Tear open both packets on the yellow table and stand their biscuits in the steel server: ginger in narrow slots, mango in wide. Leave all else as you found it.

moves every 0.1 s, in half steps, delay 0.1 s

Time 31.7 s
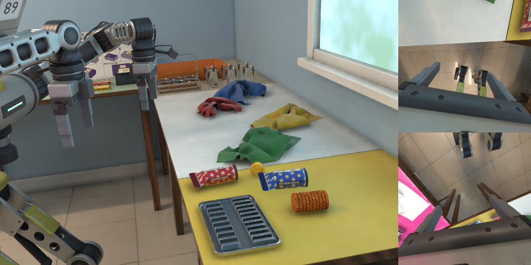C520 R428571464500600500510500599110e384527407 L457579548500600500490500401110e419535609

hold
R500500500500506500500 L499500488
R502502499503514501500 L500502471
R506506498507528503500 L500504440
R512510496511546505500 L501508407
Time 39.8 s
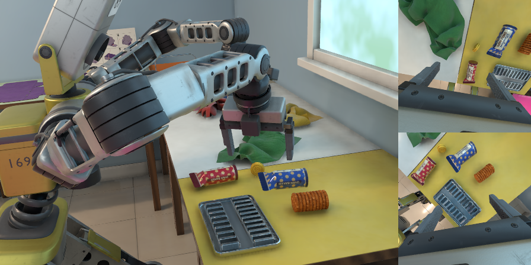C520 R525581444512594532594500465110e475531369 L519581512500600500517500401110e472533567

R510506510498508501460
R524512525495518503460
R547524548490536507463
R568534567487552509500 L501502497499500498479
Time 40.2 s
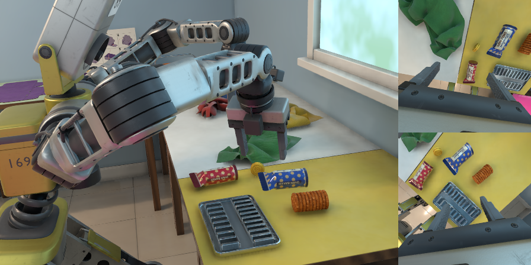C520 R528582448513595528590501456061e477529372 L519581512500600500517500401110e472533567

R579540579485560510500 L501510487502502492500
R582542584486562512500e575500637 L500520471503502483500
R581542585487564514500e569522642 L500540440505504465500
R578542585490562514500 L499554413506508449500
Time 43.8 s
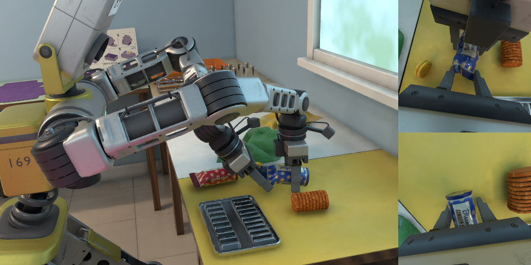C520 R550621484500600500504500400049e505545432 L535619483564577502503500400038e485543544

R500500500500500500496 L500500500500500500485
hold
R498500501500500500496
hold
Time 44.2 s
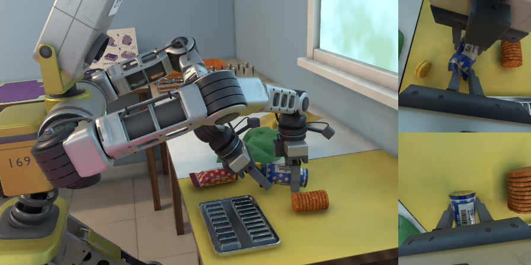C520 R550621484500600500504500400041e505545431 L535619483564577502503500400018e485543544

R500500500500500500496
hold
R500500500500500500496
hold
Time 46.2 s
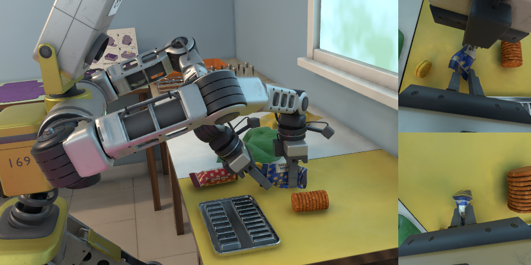C520 R550621484500600500504500400001e505545431 L535619483564577502503500400018e485543544

hold
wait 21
L500500500500500500496
hold
L500500500500500500496
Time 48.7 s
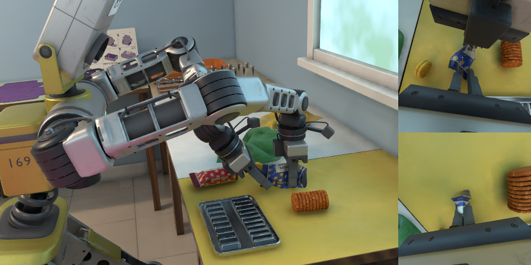C520 R550621484500600500504500400001e505545431 L535619483564577502503500400014e485543544

hold
L500500500500500500497
hold
L500500500500500500497
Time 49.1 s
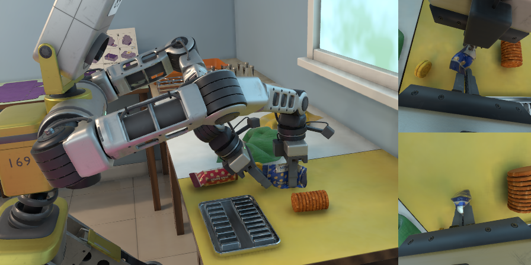C520 R550621484500600500504500400001e505545431 L535619483564577502503500400005e485543544

hold
hold
hold
R504500499
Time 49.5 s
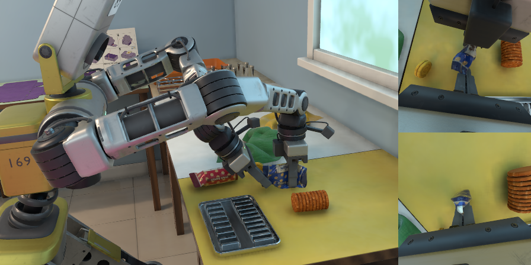C520 R550621484500600500504500400001e505545431 L535619483564577502503500400001e485543544

R510498500 L497498499
R514498503 L494498499
R517498500 L493498500
R519500499 L493498500
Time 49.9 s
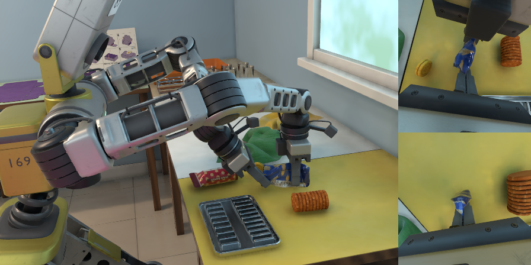C520 R552620484500600500504500400001e505546432 L534619483564577502503500400000e485543544

R520500501 L493498500
R522498500 L493498500
R522498500 L493498500
R519498499 L492498498
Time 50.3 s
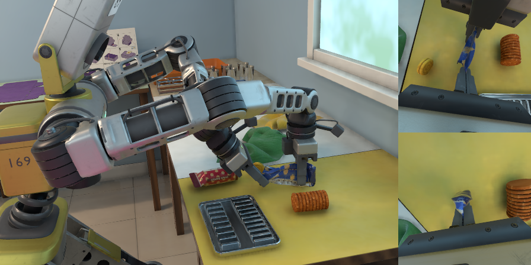C520 R556620484500600500504500400001e505549435 L533618483564577502503500400000e485542545

R514498500 L492500498
R512498499
hold
hold
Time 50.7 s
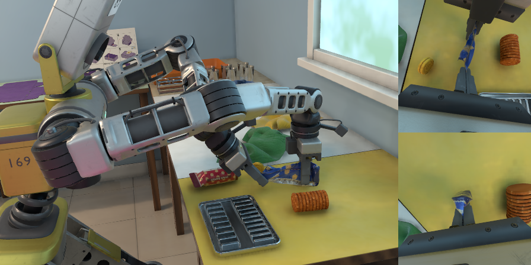C520 R557620485500600500504500400001e505551437 L533618483565576502504500400000e485542545

hold
L500500500500500500500
hold
hold
hold
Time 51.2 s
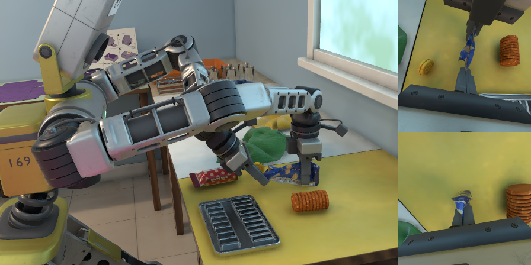C520 R558620485500600500504500400001e505551437 L533617483565576502504500400000e485542545

hold
L494502499501500502524
hold
hold
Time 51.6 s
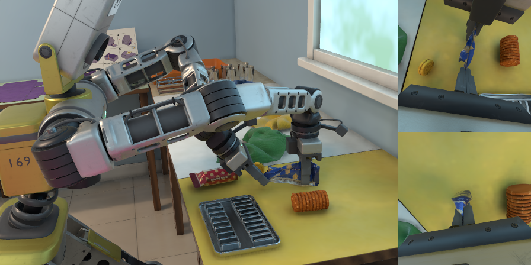C520 R558620485500600500504500400001e505551437 L533618483565576502504500400003e485542545

hold
L501500502500500500540
L501500502500500500540
L500500500500500500540
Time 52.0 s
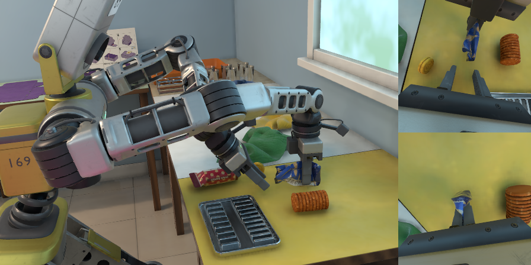C520 R558620484500600500504500400001e505551437 L532618483564576502504500400054e485542545

L500500500500500500536
hold
hold
L497494499
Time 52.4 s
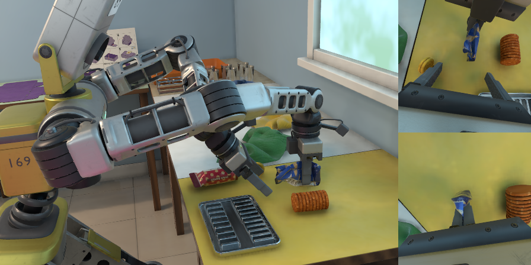C520 R558620484500600500504500400001e505551437 L533618483564576502504500400100e485542545

L492484498
R502492499 L486464497498502501500
R504480499501500497500 L484442499
R512454496500500493500 L486440500
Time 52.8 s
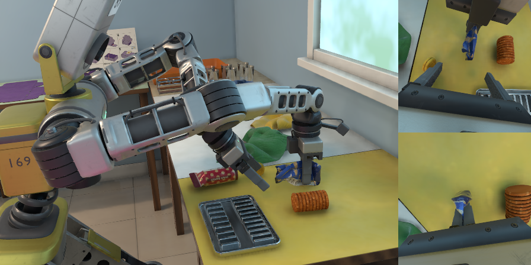C520 R558619484500600500504500400001e505551437 L530612483564577501503499400100e484540546

R526424492501500487500 L490454500e486470505
R547418487501500480500 L494474499
R565442482500500471500
R570488481500500468500
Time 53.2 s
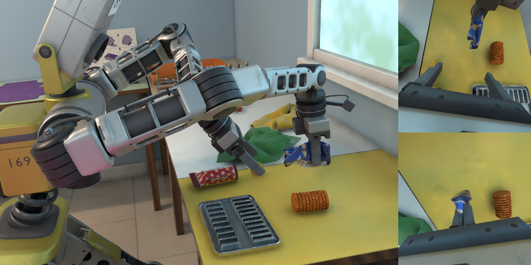C520 R566605482512599501504500400001e504544436 L529604483564577501503499400100e481534548

R565538482501500473500e510530486
R550562488501500480500e512542492
R532554493502500489500
R515528497501500494500
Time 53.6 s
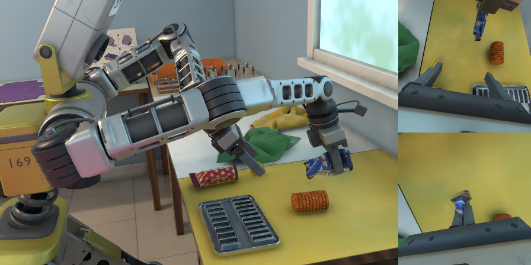C520 R578612479529596501504500400001e505548435 L529604483564577501503500400100e481534548

R506512498
hold
hold
hold
R500500500500500500523
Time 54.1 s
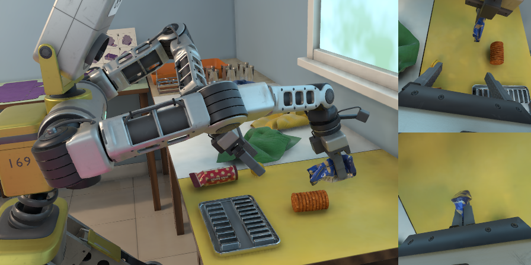C520 R579614479531595501504500400001e506551435 L529604483564577501503499400100e481534548

hold
hold
hold
R500500500500500500540
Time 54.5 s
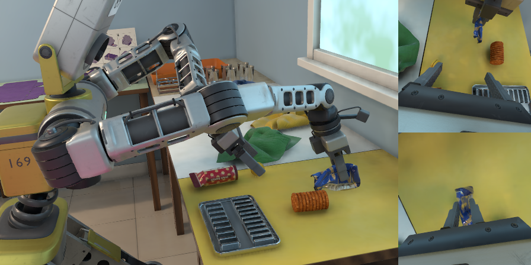C520 R579614479531595501504500400023e506551435 L529604483564577501503499400100e481534548

R500500500500500500540
R500500500500500500540
R500500500500500500536
hold
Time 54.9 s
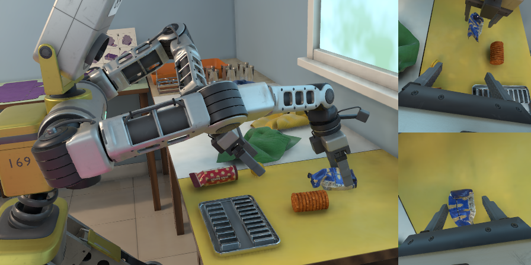C520 R579614479531595501504500400094e506551435 L529604483564577501503499400100e481534548

hold
R498498501
R497490499
R497478499
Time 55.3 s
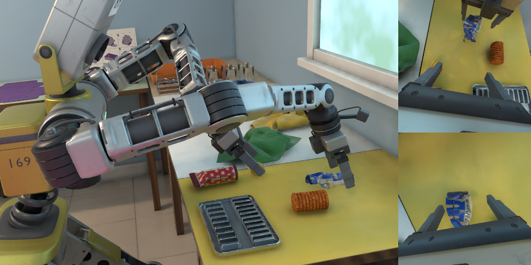C520 R579614479531595501504500400099e506551435 L529604483564577501503499400100e481534548

R494464499
R493460500
R494468499
R497480499
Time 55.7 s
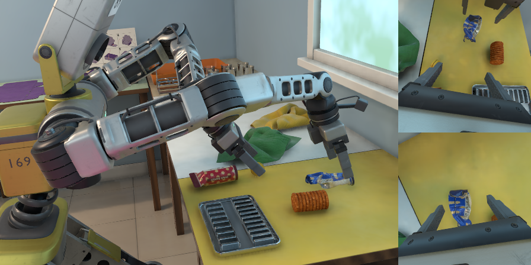C520 R578607479531595502504500400099e505547434 L529604483564577501503499400100e481534548

hold
hold
hold
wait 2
R486490505499498503460 L488492504499498503481
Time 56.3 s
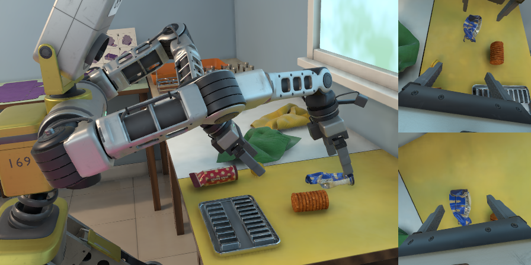C520 R578605479531595501504500400099e505545433 L529604483564577501503499400100e481534548

R467482508500496510460 L471482508500494507500
R432476518499494520477 L437478514500488517500
R399482526498492528500 L408480522500484524500e481472518
R378488531496490532500 L389490526498484528500e480474521
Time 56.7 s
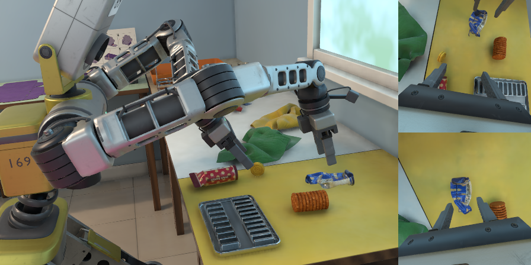C520 R567602482521598502507500400055e504542432 L519601485557582505509499400081e479532549

R369496532497488534500 L380500527497482527500e481480522
R366500534496488537500 L383512527497482527500e488490521
R363500534496490537500 L393520525497484524500e493498517
R363500534493490536500 L424522516498490518500
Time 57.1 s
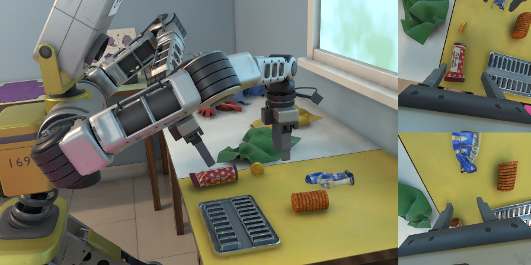C520 R540601488497600499515500401055e502536429 L495601491540591508521500402081e475527554

R366500532492490535500 L455522509500494510500
R373508531494490533500 L481514504
R384518529495490528500e500506522 L494506502
R417524521496494519500e501506519
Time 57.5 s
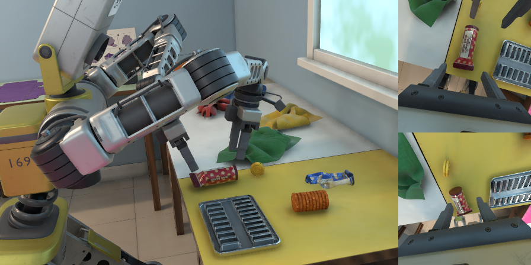C520 R512602495474596494523500403055e501535431 L486604492534594509525500403081e476528555

R452522511498496511500
R481514504
hold
hold
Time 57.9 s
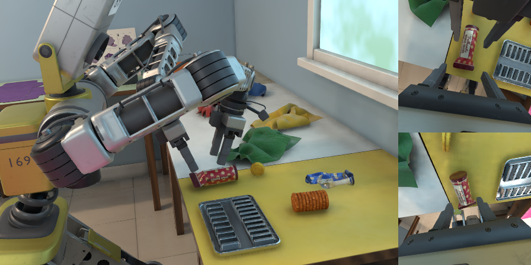C520 R503605497467594491525500403055e502536434 L486605492534594509525500403081e476528555

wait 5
R498514501
R499528503
R498542504501498502500
R497548502501496502500
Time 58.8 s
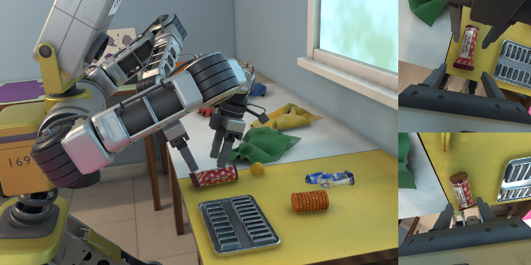C520 R503608497467594491525500403055e502538435 L486605492534594509525500403081e476528555

R498548501
R498540501
R500530500
R500520500
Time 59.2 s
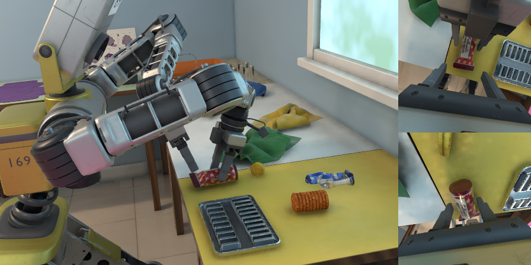C520 R503618497467594491527500404055e504543436 L486605492534594509525500403081e476528555

R500510500
hold
R500500500
R500500500500500500496
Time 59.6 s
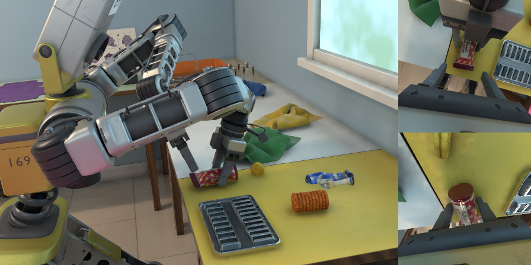C520 R503621497467594491527500404055e504545436 L486605492534594509525500403081e476528555

hold
R500500500500500500496
hold
R500500500500500500496
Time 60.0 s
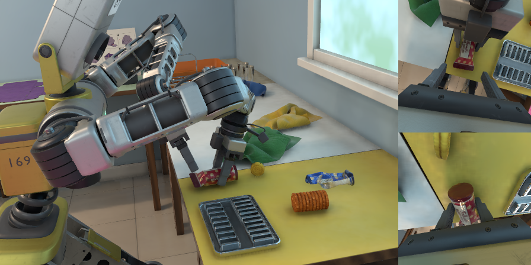C520 R503621497467594491527500404048e504545436 L486605492534594509525500403081e476528555

hold
R500500500500500500496
hold
R500500500500500500496
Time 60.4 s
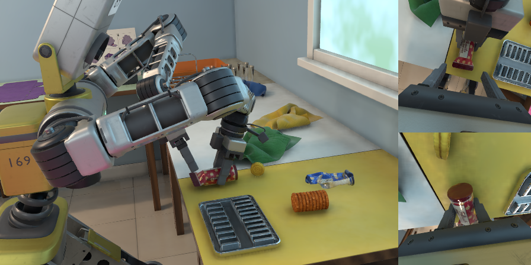C520 R503621497467594491527500404040e504545436 L486605492534594509525500403081e476528555

hold
R500500500500500500496
hold
R500500500500500500496
